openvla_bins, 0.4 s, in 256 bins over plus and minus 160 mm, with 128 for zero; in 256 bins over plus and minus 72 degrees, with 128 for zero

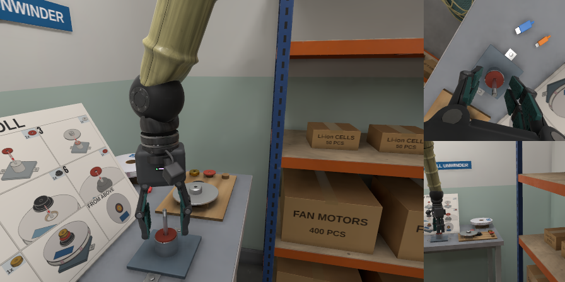R -87 151 472, 0 96 28, -99 5 -15, 56. Base. Camera 347, 0 -96 -28

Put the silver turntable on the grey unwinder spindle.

133 82 141 127 133 129 128 128 128 128
